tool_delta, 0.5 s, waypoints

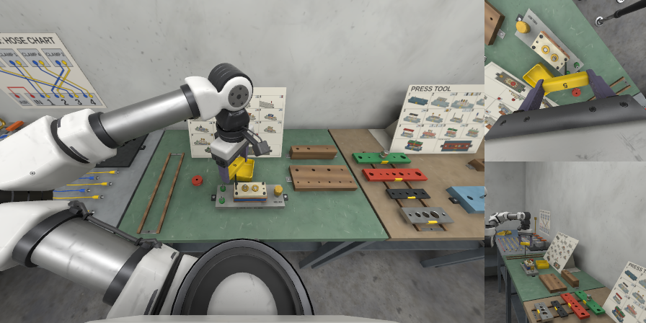R -20 352 287, 1 100 0, -55 1 -84, 79. Base. Head 0 49. Camera 562, 0 75 66, 100 0 0

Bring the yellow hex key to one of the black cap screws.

R502500519500500499490 B500500500
